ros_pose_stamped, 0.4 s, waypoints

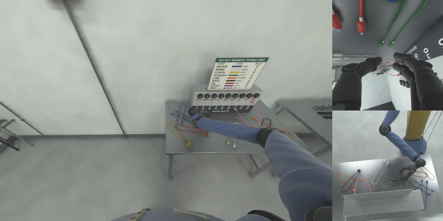R 848 -431 962, 23 -76 -61, 97 10 24, 28, tips 0 -26 177, 15 25 178, -15 24 178. Base. Camera 141 -8 1748, 73 -1 -68, -1 -100 0
pose: {position: {x: 0.8477, y: -0.4314, z: 0.9618}, orientation: {x: 0.640, y: 0.628, z: -0.206, w: 0.392}}
gripper: {position: 0.0280}
thumb: {thumb_x: 0.0000, thumb_y: -0.0261, thumb_z: 0.1765}
index: {index_x: 0.0152, index_y: 0.0246, index_z: 0.1781}
middle: {middle_x: -0.0152, middle_y: 0.0243, middle_z: 0.1781}
base: {forward: 0.0000, left: 0.0000, turn_left: 0.000}

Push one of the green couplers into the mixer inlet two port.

pose: {position: {x: 0.8919, y: -0.5021, z: 0.9426}, orientation: {x: 0.739, y: 0.505, z: -0.271, w: 0.353}}
gripper: {position: 0.0276}
index: {index_x: 0.0152, index_y: 0.0243, index_z: 0.1781}
